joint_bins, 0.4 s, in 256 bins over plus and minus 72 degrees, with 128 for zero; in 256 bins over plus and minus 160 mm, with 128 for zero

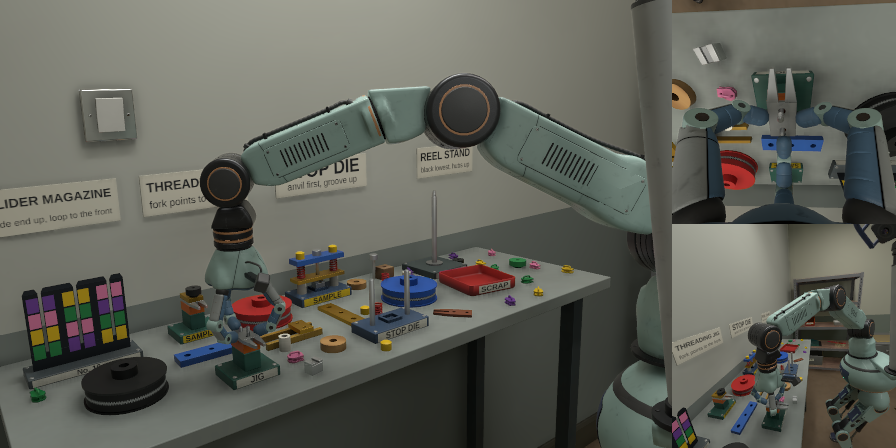R joints -43 47 57 -9 70 -3, 470 434 64, 3 -3 -100, 66 75 0, 31, tips 0 -26 132, 20 11 131, -18 11 131. Torso joints 259. Base. Camera -243 922 414, 70 -69 -20, -71 -70 -4

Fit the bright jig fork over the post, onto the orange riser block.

128 128 128 128 128 128 72 128 120 130 135 134 131 124 130 128 128 128 128 128
